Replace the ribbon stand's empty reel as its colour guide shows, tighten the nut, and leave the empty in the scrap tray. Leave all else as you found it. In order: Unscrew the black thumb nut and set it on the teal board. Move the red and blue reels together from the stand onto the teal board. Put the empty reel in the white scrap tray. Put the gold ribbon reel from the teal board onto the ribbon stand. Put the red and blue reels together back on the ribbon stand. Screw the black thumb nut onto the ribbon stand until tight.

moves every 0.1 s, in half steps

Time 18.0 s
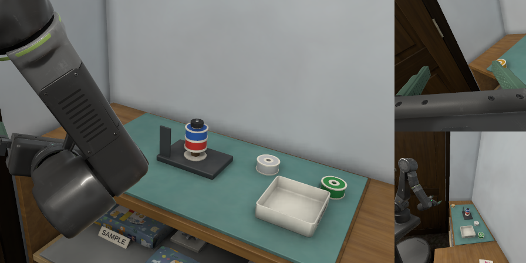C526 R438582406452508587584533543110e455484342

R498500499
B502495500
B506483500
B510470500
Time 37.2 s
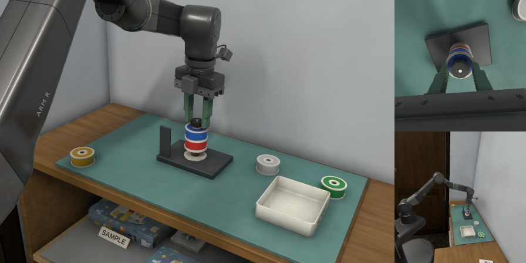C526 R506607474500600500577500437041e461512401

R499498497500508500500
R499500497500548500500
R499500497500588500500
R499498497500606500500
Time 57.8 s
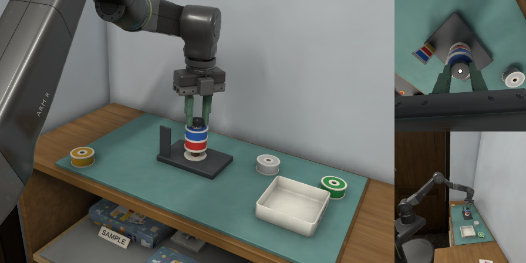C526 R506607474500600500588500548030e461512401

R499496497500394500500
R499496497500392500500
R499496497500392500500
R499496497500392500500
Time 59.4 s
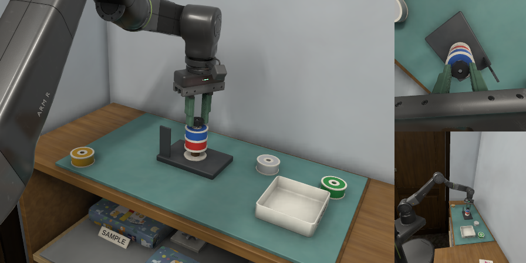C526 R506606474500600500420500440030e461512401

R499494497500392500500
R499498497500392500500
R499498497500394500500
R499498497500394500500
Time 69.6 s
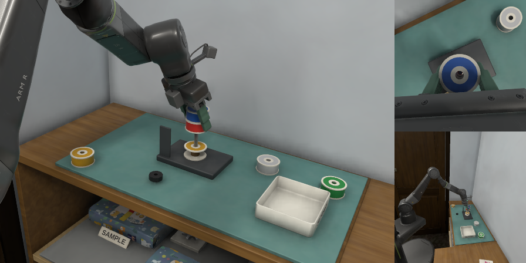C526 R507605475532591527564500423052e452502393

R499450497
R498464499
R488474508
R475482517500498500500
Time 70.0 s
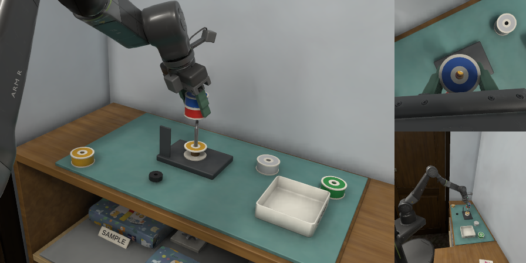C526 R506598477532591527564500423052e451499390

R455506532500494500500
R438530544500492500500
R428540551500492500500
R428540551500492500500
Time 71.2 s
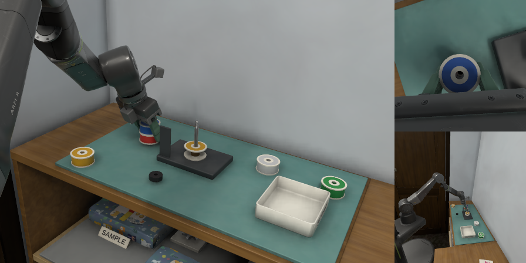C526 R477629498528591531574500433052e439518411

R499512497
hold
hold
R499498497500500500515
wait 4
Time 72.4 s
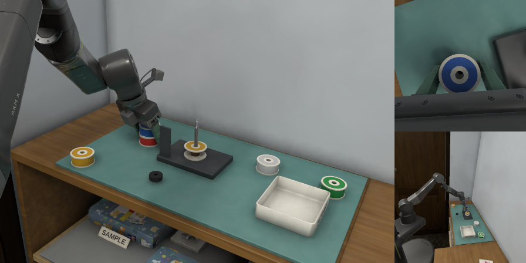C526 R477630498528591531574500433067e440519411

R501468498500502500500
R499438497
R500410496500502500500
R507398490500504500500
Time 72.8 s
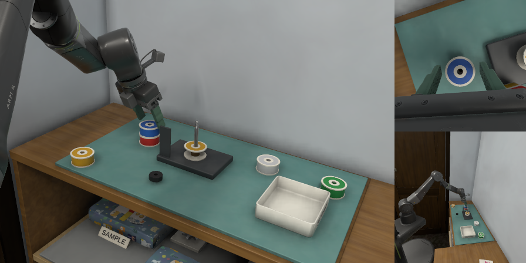C526 R477615498528591530573500432067e439513407

R534416469499506502500
R561442449499508502500
R577458436497510501500
R580466431497510501500
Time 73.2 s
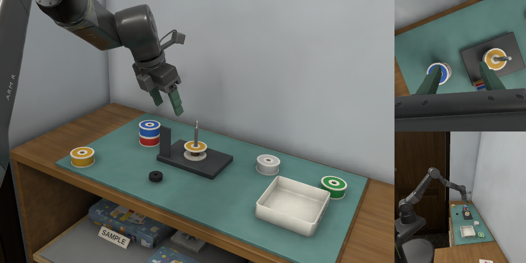C526 R491603487529592527568500427067e444504397

R581472429499510502500
R576478434499510502500
R555496452497506501500
R529514474497504501500
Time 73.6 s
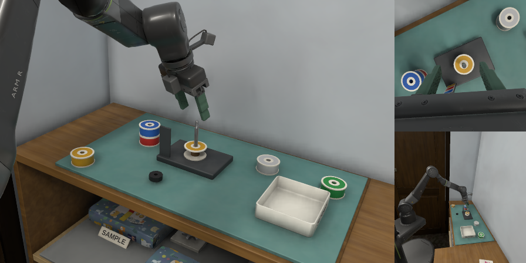C526 R505601475529592525564500423067e451499390

R511514490
hold
hold
R499528497
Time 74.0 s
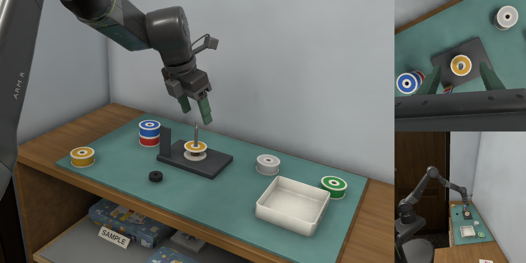C526 R506603475529592524564500423067e452500391

R498562499
R498582499
R498580499
R499562497
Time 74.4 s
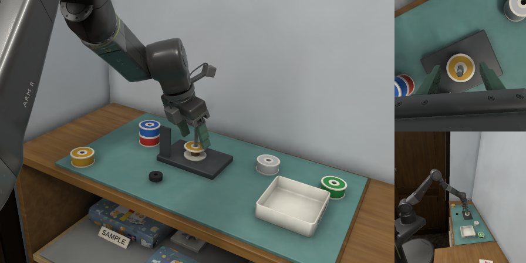C526 R506620475529593524564500423067e454506398

R499540497
R499516497
R499504497
hold
hold
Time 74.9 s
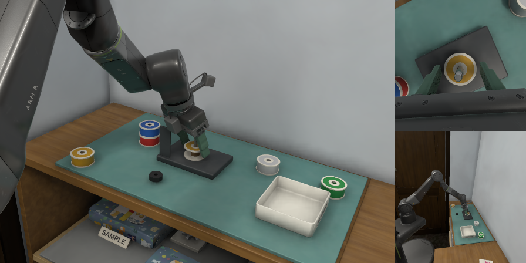C526 R506624475529593524564500423067e455509400

R499498497501500498483
hold
hold
hold
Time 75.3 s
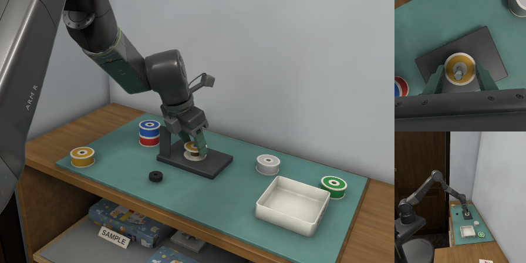C526 R506624475530592524564500423052e455509400

hold
hold
R499488497
R499474497
R499454497
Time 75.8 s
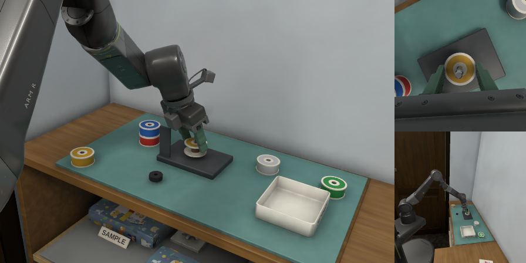C526 R506621475530592524564500423052e454508399

R499434497
R501420498
R501416498
R499426497
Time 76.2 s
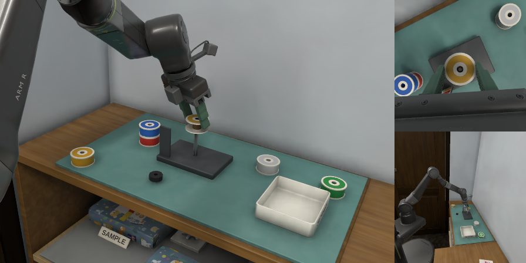C526 R506603474530592525564500423052e452501392

R499444497
R499466497
R499484497
hold
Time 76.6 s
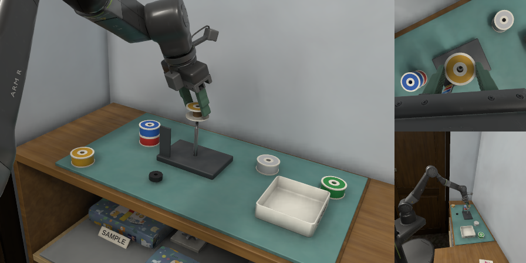C526 R506598474530592524564500423052e451498389

hold
R512488488500502500500
R527482475500504500500
R544494456500506500500
R560516441500510500500
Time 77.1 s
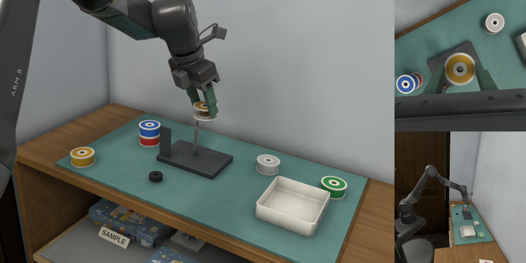C526 R512596469530592523561500421052e453497386

R569526435500512500500
R570526433500512500500
R568526432500510500500
R567526434500510500500
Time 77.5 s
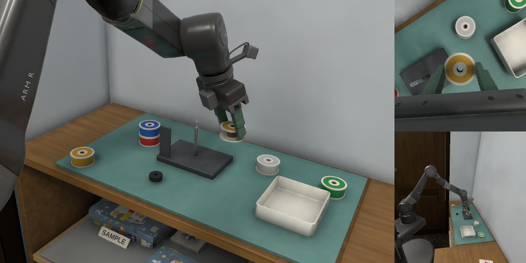C526 R526601457532592521555500417052e461497383

R567526434500512500500
R567526434500512500500
R569526435500512500500
R569524435501512498500
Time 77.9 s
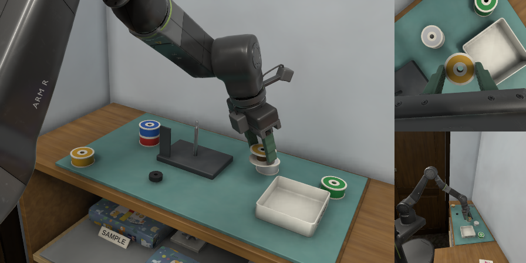C526 R543608441533593518547500412052e470498380

R567524436501510498500
R560524440498510499500
R548518454498508499500
R532510468500506500500
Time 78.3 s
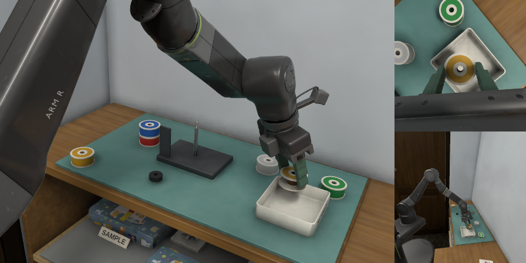C526 R556613430535593515541500409052e478501378

R515504482
hold
hold
hold
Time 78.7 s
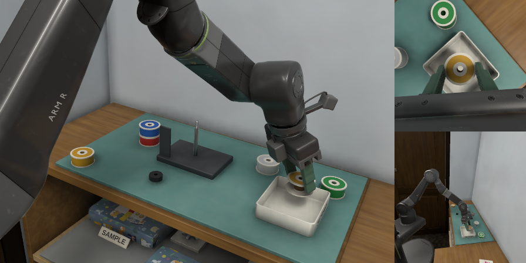C526 R559614427535593515539500408052e480501377

hold
hold
R497500501
hold
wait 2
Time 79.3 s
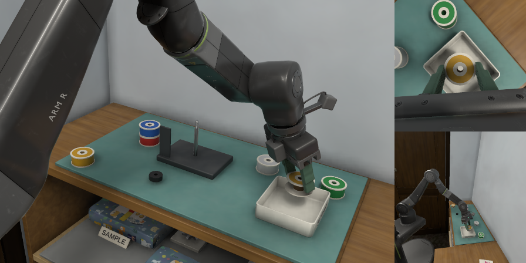C526 R559614427535593515539500408052e480501377

R490516502
R484536506
R487546505
R496544500
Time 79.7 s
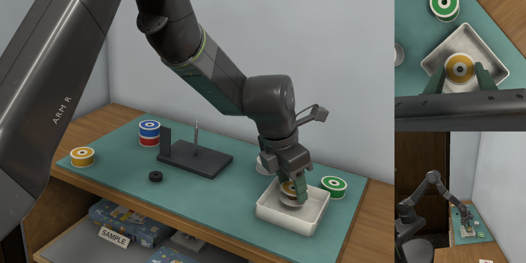C526 R556621428535593515539500408052e481504380

R498534499
R498522499
R497512497
hold
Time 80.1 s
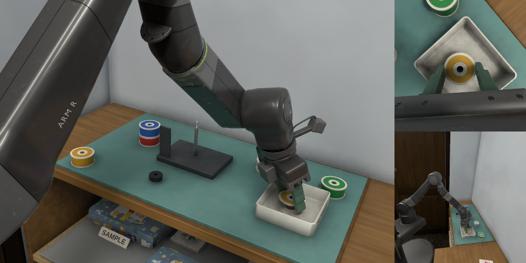C526 R556627428535593515539500408052e483507382

hold
hold
R500498500500500500515
hold
R498498499
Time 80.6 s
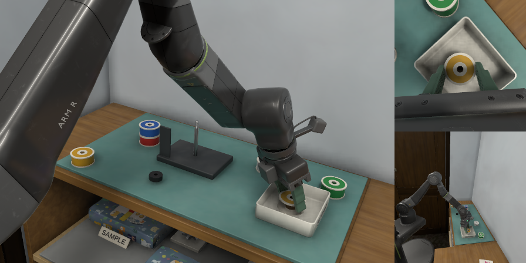C526 R556627428535593515539500408051e483507382

hold
hold
hold
R498494499
R490472502
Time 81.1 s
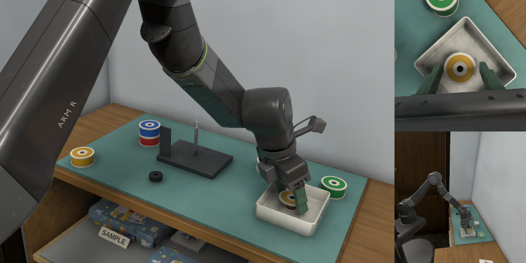C526 R556627428535593515539500408066e483507382

R477452507501498498500
R446460517501492498500
R414478529500486500500
R398490535499484502500
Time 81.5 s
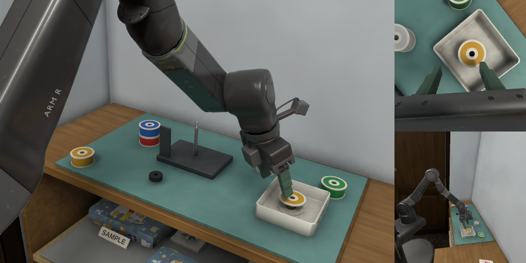C526 R545619432534592517544500410066e474500380

R397496534500484500500
R398496535500484500500
R397496534500484500500
R396496536500484500500
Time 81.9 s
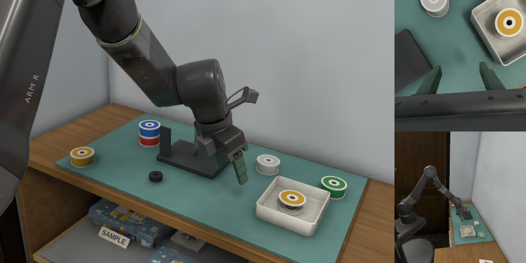C526 R523618440532592521555500416066e462496382

R398496535500484500500
R398494535501484503500
R397496534501484503500
R397496534500484500500
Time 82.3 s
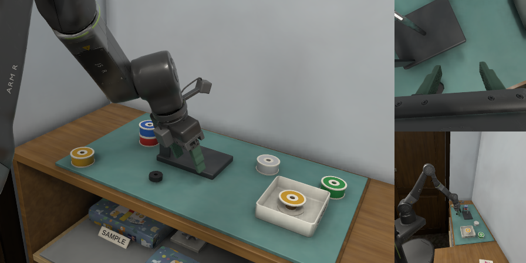C526 R500617448529592525565500424066e451494383

R397496534500484500500
R398494535502484501500
R399494533502482501500
R397496532499484502500
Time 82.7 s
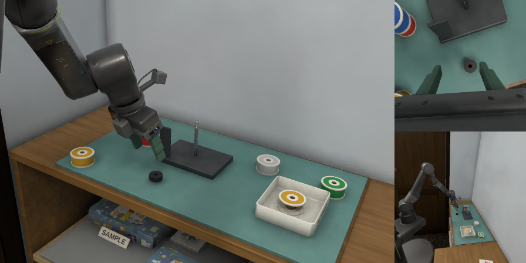C526 R477617456526592529574500433066e440493384

R397496534499484502500
R397496534500484500500
R399496533500484500500
R399494533500484500500
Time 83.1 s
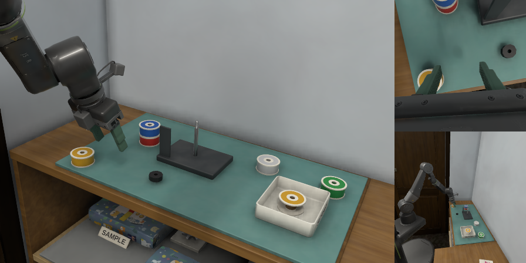C526 R455616464523592531581499442066e429494386

R404494531502484501500
R424496522501488503500
R449496516499492502500
R474498508
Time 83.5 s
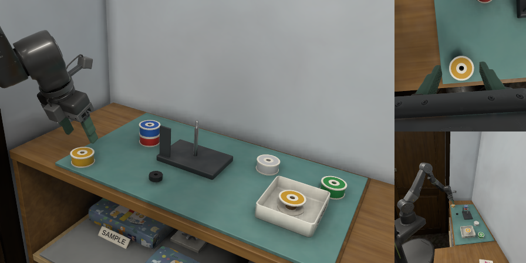C526 R439615469520592533586500449066e422495387

hold
R501498498502500501500
hold
hold
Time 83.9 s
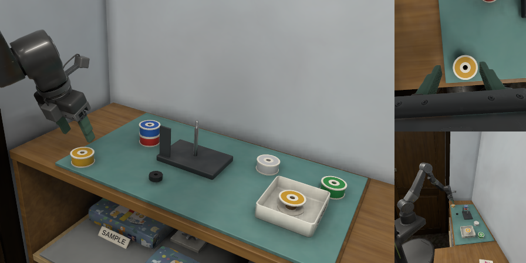C526 R437615470519592533587500450066e421495387

R499498497
hold
R502508495
R509528489
R509542489
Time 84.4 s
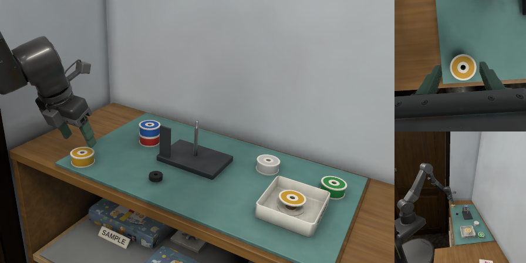C526 R438620469519592533587500450066e422496388

R506544492
R502538495
R500528496
R499518497
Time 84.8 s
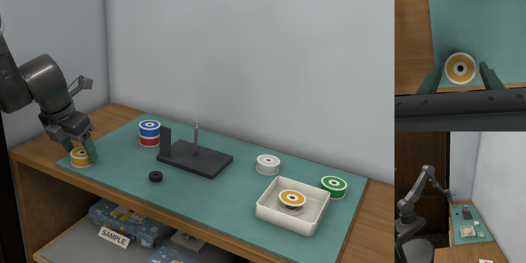C526 R438627468519592533587500450066e422500393

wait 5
R501498498
hold
R501498498
hold
hold
R501498498500500500484
